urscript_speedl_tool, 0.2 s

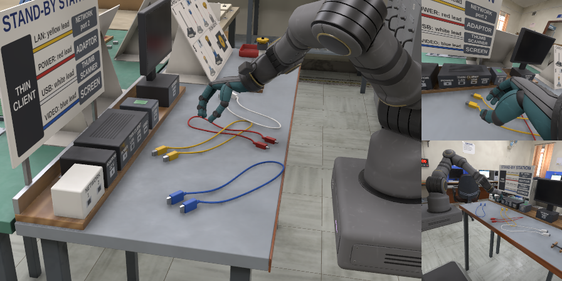R 0 438 1058, -45 84 -29, -61 -6 79, 20, tips 13 24 104, 18 56 105, 4 57 105. Base. Camera 552, 1 43 90, 100 -2 0

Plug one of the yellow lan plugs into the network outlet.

speedl(in_tool([-0.001, 0.014, 0.009, 0.00, 0.00, 0.00]), a=5)
rq_move(179)
set_thumb([0.000, -0.005, 0.002])
set_index([0.000, 0.000, 0.000])
set_middle([0.000, 0.005, 0.004])
set_base([0.108, -0.043, 0.00])
